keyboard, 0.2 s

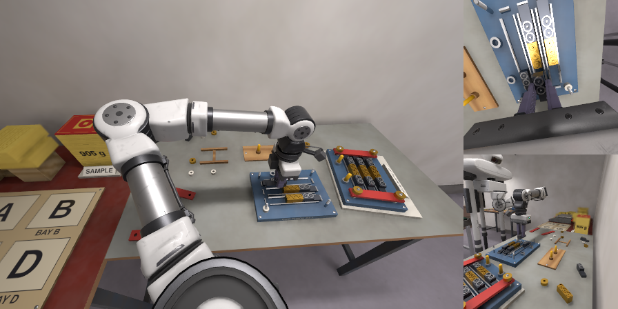R 153 464 341, 0 100 0, 6 0 -100, 20. Base. Camera 553, 0 71 70, 100 0 0

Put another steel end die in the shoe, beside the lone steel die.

> a1 f8 x8
